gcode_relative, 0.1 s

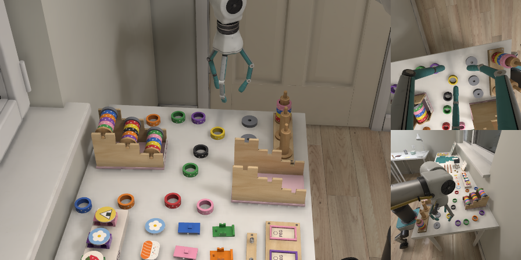R 430 -456 115, -1 1 -100, -57 82 1, 66, tips 0 -39 200, 34 20 199, -34 20 200. Base. Camera 712 891 1115, -10 -76 -64, -99 15 -2

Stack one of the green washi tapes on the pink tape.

G91 G1 X21.6 Y-4.8 Z-8.7 A0.1 B-0.1 C3.7 S66.0
